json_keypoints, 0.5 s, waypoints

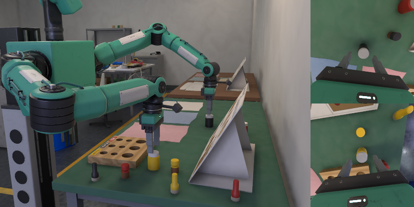R 523 -156 886, 0 0 -100, 0 -100 0, 66. L 656 396 887, -1 0 -100, 1 -100 0, 66. Base. Camera 803 -1066 1250, -28 94 -22, 96 28 -2
{"right": {"points": [522.3, -155.4, 1006.3, 523.1, -112.3, 886.2, 522.8, -198.7, 886.3]}, "left": {"points": [656.9, 395.8, 1006.6, 656.5, 353.1, 886.5, 655.6, 438.7, 886.6]}, "base": [0.0, 0.0, 0.000]}

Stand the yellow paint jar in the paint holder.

{"right": {"points": [522.0, -154.6, 961.9, 522.3, -111.5, 841.9, 522.7, -197.9, 842.0]}, "left": {"points": [659.0, 392.0, 962.7, 658.5, 349.3, 842.6, 657.7, 435.0, 842.7]}, "base": [0.0, -0.1, 0.000]}
